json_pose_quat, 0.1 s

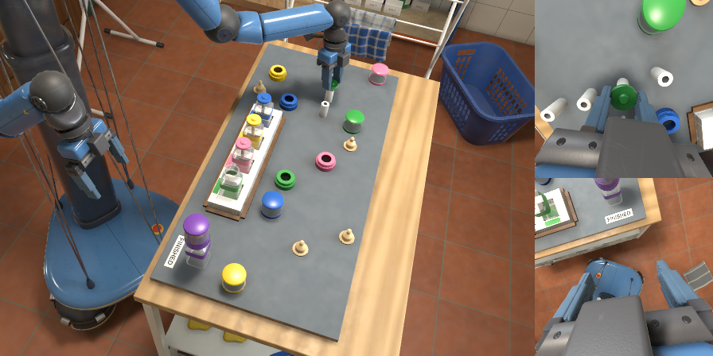R 375 -54 1081, 28 16 -95, 48 -88 0, 94. L 321 688 933, 15 2 -99, 10 -100 0, 38. Base. Camera 1055 -232 1950, -44 42 -80, 62 78 7
{"right": {"position": [0.375, -0.054, 1.081], "rotation": [0.041, -0.956, -0.243, -0.159], "gripper": 0.094}, "left": {"position": [0.321, 0.688, 0.933], "rotation": [0.005, -0.996, -0.048, -0.074], "gripper": 0.038}, "base": [0.000, 0.000, 0.000]}

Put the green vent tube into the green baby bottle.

{"right": {"position": [0.375, -0.054, 1.082]}, "left": {"position": [0.321, 0.688, 0.965], "rotation": [0.001, -0.996, -0.053, -0.073], "gripper": 0.033}}
